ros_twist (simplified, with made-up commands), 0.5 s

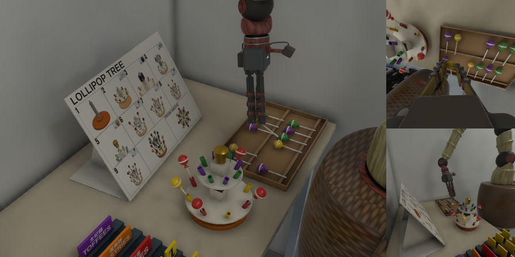R 433 -110 148, -24 17 -96, 34 -91 -25, 26. Base. Camera -51 712 788, 53 -61 -59, -76 -65 0

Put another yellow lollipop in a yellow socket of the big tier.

twist: {linear: {x: 0.058, y: 0.082, z: 0.044}, angular: {x: 0.46, y: -0.49, z: 0.10}}
gripper: {position: 0.021}
cmd_vel: {linear: {x: 0.000, y: 0.000}, angular: {z: 0.000}}
